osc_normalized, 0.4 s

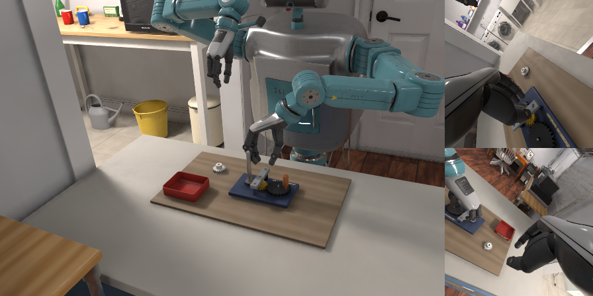R 468 -64 246, 0 0 -100, 100 0 0, 12, tips 15 28 125, 16 66 125, 6 44 75. L 561 118 90, 17 2 -99, -13 99 0, 24, tips 15 -27 124, 21 -66 125, 4 -66 125. Base. Camera 1330 564 614, -70 -53 -48, -57 82 -7

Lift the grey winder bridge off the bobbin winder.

[0.000, 0.000, 0.000, 0.000, 0.000, 0.000, 0.74, 0.000, 0.000, 0.000, 0.000, 0.000, 0.000, 0.000, 0.000, 0.000, 0.000, 0.001, -0.007, 0.000, 0.000, 0.000, 0.50, 0.000, 0.000, 0.000, 0.000, 0.000, 0.000, 0.000, 0.000, 0.000, 0.000, 0.000, 0.000]
